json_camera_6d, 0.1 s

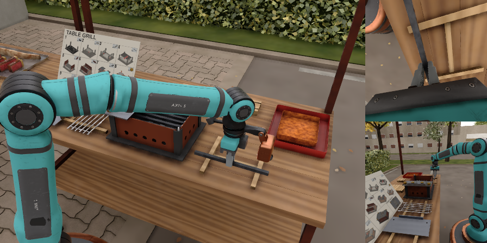R 159 132 1052, 0 81 58, 41 -53 74, 11. Base. Camera 796, 0 -81 -59
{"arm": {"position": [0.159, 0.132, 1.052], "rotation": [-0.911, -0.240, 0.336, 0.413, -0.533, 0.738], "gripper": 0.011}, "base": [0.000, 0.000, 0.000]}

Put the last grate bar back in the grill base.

{"arm": {"position": [0.159, 0.126, 1.048], "rotation": [-0.911, -0.240, 0.336, 0.413, -0.533, 0.738], "gripper": 0.000}, "base": [0.000, 0.000, 0.000]}
